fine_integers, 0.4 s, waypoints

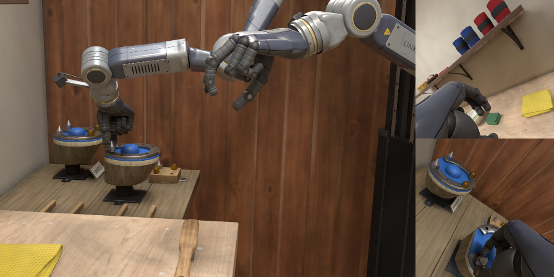R 484 -409 147, 0 0 -100, -59 -81 0, 9, tips 16 31 124, 15 65 126, 7 45 63, -10 43 56, -22 42 51. L 453 169 360, 49 -7 -87, -86 7 -50, 36, tips 15 -21 125, 24 -72 125, 6 -72 125, -10 -40 66, -21 -39 59. Base. Camera 847 976 501, -40 -89 -23, -91 41 2
48410,-40927,14711,-29842,9741,10,920,1557,3101,12427,1535,6519,12598,659,4523,6289,-1041,4285,5586,-2196,4171,5097,45322,16926,36046,-18617,20308,-5748,3594,1517,-2119,12474,2353,-7228,12529,594,-7199,12513,-975,-4034,6622,-2149,-3892,5948,0,0,0

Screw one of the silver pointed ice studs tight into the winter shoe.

48342,-40853,14784,-31237,-3119,63,1258,1554,2730,12423,1535,6619,12498,661,4276,7213,-1035,4024,6366,-2140,3877,5583,45258,16909,36070,-18611,20303,-5757,3560,1527,-2122,12479,2356,-7222,12531,591,-7193,12517,-978,-4046,6549,-2131,-3884,5946,-8,-16,-5
